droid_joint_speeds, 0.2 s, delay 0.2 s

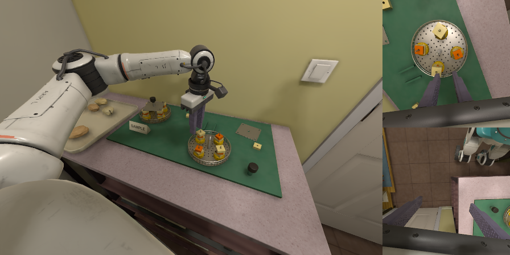R joints 147 52 -121 98 -55 103 -140, 400 -299 263, 0 0 -100, 0 100 0, 128. L joints 104 44 -95 94 -84 95 -47, 500 241 98, 4 6 -100, -99 11 -4, 33. Torso joints 366. Base. Head 32 39. Camera 143 45 432, 66 41 -63, 52 -85 0

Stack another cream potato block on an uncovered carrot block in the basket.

[0.00, 0.00, 0.00, 0.00, 0.00, 0.00, 0.00, 0.00, -0.10, 0.00, -0.05, -0.36, -0.27, -0.18, -1.05, 0.74, 0.000, 0.000, 0.000, 0.00, 0.00, 0.00]
